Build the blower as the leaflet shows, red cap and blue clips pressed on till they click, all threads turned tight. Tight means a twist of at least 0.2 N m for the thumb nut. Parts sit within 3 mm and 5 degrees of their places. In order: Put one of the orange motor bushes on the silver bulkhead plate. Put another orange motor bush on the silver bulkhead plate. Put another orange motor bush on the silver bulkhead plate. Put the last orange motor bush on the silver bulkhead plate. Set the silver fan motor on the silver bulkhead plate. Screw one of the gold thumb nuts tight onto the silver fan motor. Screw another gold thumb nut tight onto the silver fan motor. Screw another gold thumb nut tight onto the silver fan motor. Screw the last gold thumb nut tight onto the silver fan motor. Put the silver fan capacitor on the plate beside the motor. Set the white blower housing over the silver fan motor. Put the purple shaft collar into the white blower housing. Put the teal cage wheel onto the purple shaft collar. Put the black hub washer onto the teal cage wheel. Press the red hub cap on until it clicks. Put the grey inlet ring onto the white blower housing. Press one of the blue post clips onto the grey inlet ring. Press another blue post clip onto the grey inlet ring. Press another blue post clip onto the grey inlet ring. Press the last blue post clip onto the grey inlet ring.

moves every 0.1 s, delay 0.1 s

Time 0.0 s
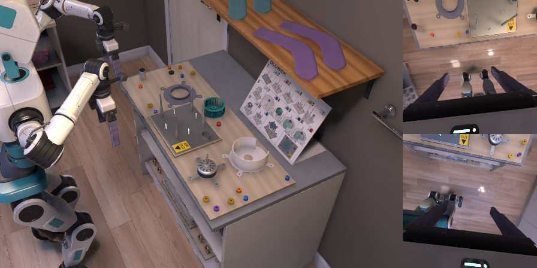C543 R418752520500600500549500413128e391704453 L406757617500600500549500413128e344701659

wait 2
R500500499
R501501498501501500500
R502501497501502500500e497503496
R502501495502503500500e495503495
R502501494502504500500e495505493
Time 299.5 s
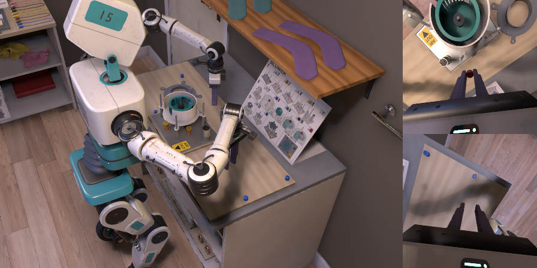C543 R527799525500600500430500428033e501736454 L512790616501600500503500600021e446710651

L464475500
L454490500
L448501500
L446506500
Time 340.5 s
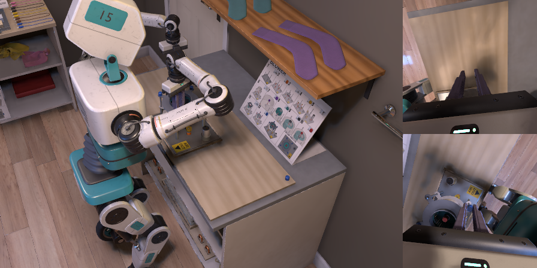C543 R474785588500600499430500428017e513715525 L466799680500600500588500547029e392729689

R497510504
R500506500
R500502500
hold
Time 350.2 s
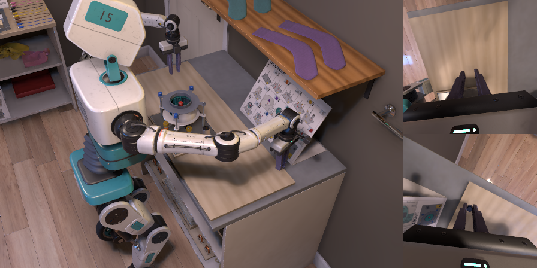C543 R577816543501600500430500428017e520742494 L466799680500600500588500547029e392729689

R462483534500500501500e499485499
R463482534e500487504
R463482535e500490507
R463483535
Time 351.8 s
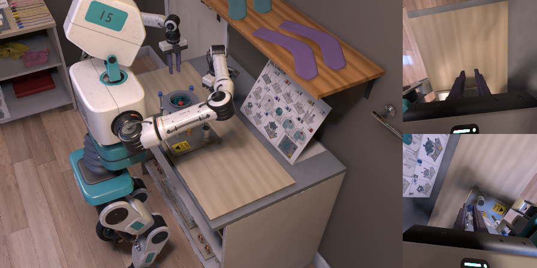C543 R513786601500600500430500428017e516723524 L466799680500600500588500547029e392729689

R471499526
R480506518
R490511509
R497510503
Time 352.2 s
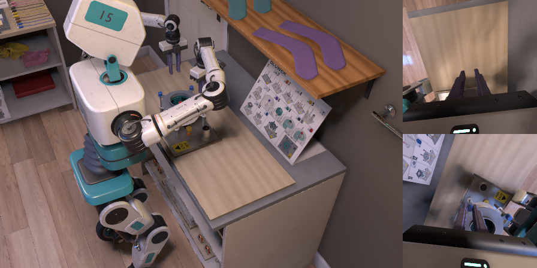C543 R502787611500600500430500428017e512722537 L466799680500600500588500547029e392729689

R500506500
hold
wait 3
R500501501
R500503501
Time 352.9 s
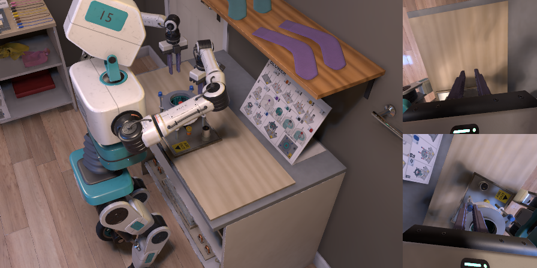C543 R502789611500600500430500428017e512723537 L466799680500600500588500547029e392729689

R500505501
R499505500
R499505500
R500506500
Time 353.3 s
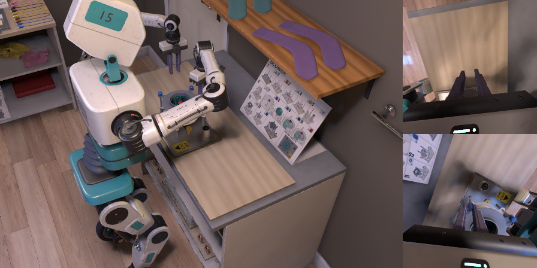C543 R502790612500600500430500428017e512724537 L466799680500600500588500547029e392729689

R500506499
R500506500
hold
hold
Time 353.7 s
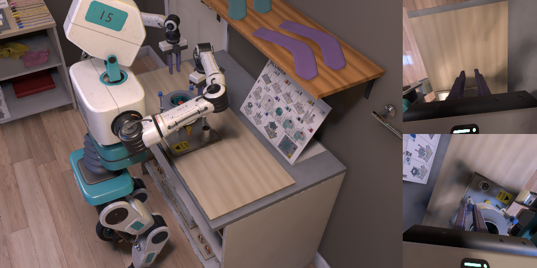C543 R502792612500600500430500428017e512725537 L466799680500600500588500547029e392729689

R500503500
R500506500
R500508500
R500510500
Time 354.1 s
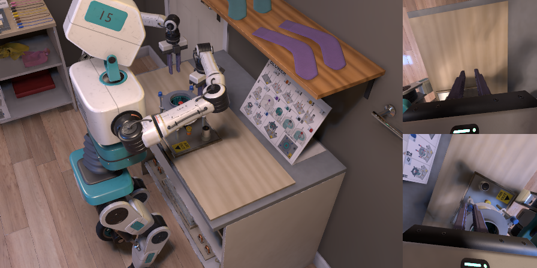C543 R502792612500600500430501428017e512725537 L466799679500600500588500547029e392729689

hold
hold
R500506500
R500502500
R500500500
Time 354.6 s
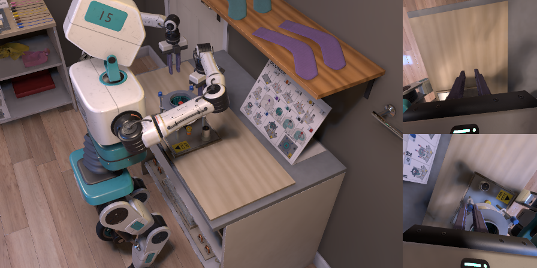C543 R502793612500600500430500428017e512725537 L466799679500600500588500547029e392729689

R500498500
hold
hold
R500497500500500500511
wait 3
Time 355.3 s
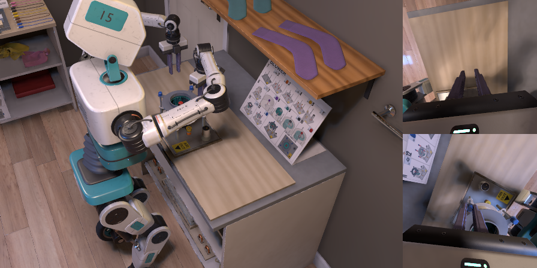C543 R502793612500600500430500428017e512725537 L466799680500600500588500547029e392729689

R500499500
hold
R500496499
R500485499
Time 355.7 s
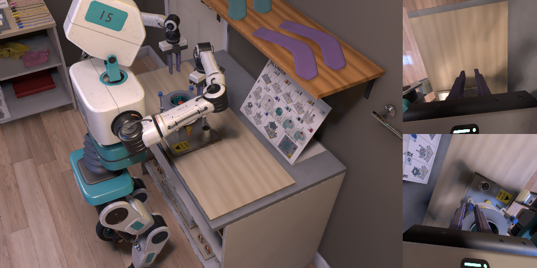C543 R502792612500600500430500428028e512725537 L466799680500600500588500547029e392729689

R504479491
R511480478
R519487465
R523498457
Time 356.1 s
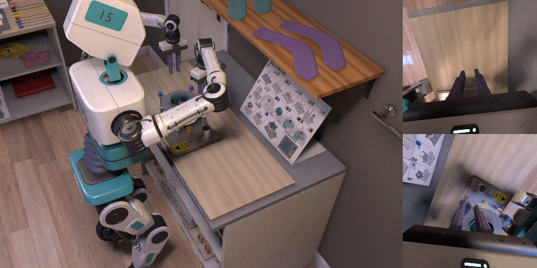C543 R506783605500600500430501428028e515721528 L466799680500600500588500547029e392729689

R524505453
R524508452e508504453
R525509453
R525509453
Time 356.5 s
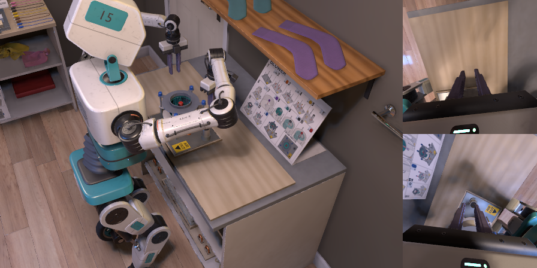C543 R516785585500600501430501428028e519724507 L466799680500600500588500547029e392729689

R524509453
R524509453
R524509453
R524509453
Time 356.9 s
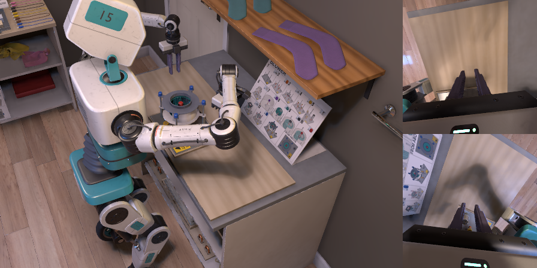C543 R526789567500600501430501428028e518727492 L466799680500600500588500547029e392729689

R525508453e489507463
R524508453e487506465
R522508457e487507469
R520509463e489507476
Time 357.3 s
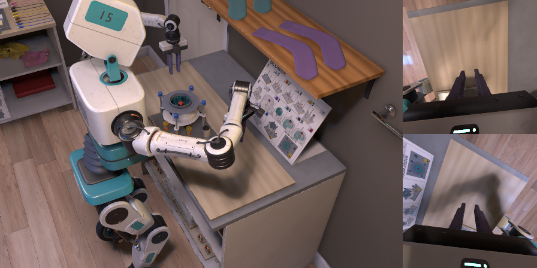C543 R538793544500600501430500428028e512732471 L466799680500600500588500547029e392729689

R515511473
R508513484
R504510493
R501505499
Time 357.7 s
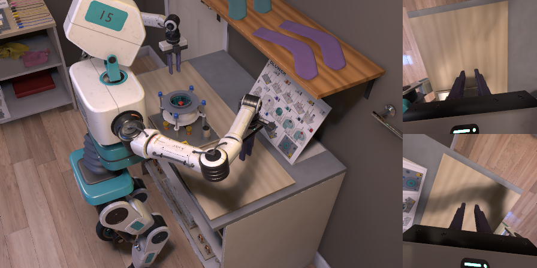C543 R543798534500600500431500428028e509734466 L466799680500600500588500547029e392729689

R500502500
hold
hold
hold
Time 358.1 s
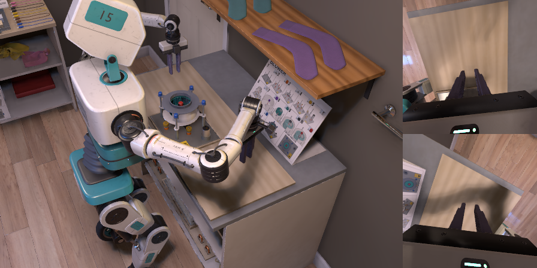C543 R543799533500600500430500428028e509735466 L466799680500600500588500547029e392729689

hold
hold
hold
hold
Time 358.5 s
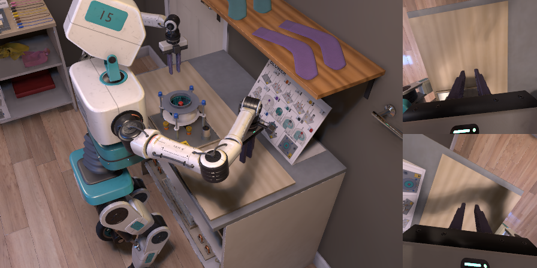C543 R543799533500600500430500428028e509735466 L466799680500600500588500547029e392729689

hold
hold
hold
hold
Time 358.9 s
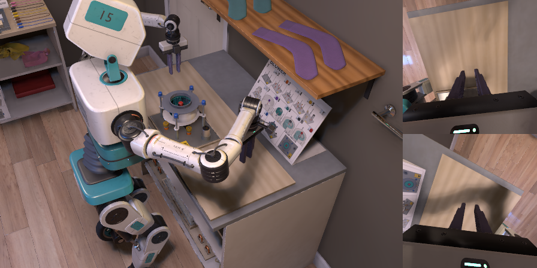C543 R543799533500600500430500428028e509735466 L466799680500600500588500547029e392729689

done
